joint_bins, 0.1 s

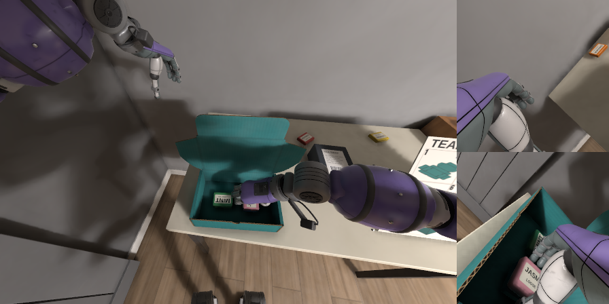R joints 73 57 -78 129 54 -46 -18, 362 -73 38, 23 -2 -97, 7 100 0, 60, tips 15 9 124, 21 84 125, 4 84 126, -12 84 122. L joints 114 45 -71 92 68 -74 22, 621 185 295, 6 10 -99, -93 37 -2, 86, tips 14 4 125, 21 -98 126, 4 -97 125, -12 -98 121. Torso joints 423. Base. Head 0 50. Camera 167 0 520, 64 0 -77, 0 -100 0

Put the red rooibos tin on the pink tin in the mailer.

131 129 130 132 131 124 130 158 128 128 128 128 128 128 128 128 128 128 128 128 128 128 128 128 128 128 128 227 128 128 128 128 128 128 128 128 128 128 128 128 128 128 128 128 128 128
